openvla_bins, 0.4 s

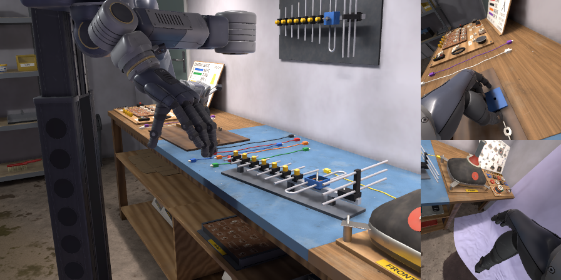R -51 8 740, 3 97 25, 91 8 -41, 96, tips 15 -12 123, 21 106 124, 4 106 125, -13 107 122, -28 104 102. L -16 -80 2065, 32 86 40, 48 22 -85, 41, tips 15 -8 124, 15 -85 125, 7 -44 74, -10 -40 66, -21 -39 59. Base. Camera 452, -4 -97 -24

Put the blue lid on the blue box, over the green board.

128 128 128 128 128 128 255 128 128 128 128 128 128 128 128 128 128 128 128 128 128 128 130 128 129 128 128 128 104 128 126 128 128 130 128 128 128 128 128 128 128 128 128 128 128 128 128
